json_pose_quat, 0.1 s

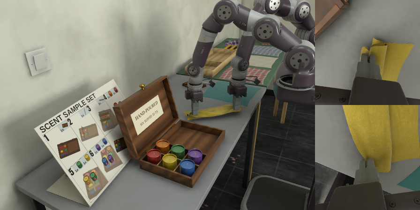R 303 97 42, 0 0 -100, 66 -75 0, 2. L 462 233 44, 1 0 -100, 66 -75 0, 3. Base. Camera -5 1253 650, 50 -74 -45, -85 -53 -6
{"right": {"position": [0.303, 0.097, 0.042], "rotation": [0.000, 0.936, 0.352, 0.002], "gripper": 0.002}, "left": {"position": [0.462, 0.233, 0.044], "rotation": [0.001, 0.937, 0.350, 0.003], "gripper": 0.003}, "base": [0.000, 0.000, 0.000]}

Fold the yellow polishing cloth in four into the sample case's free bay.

{"right": {"position": [0.295, 0.106, 0.030], "rotation": [-0.001, 0.936, 0.352, 0.002]}, "left": {"position": [0.455, 0.242, 0.032]}}
